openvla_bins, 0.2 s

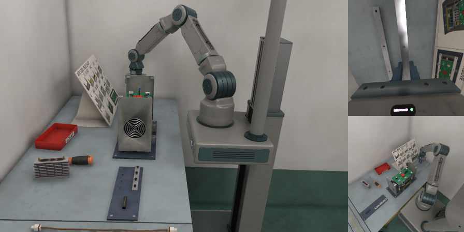R -212 -114 1749, -6 93 37, -100 -4 -6, 18. Base. Camera 639, 6 -92 -38

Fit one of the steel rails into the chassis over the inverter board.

129 108 119 128 128 128 31 128 128 128
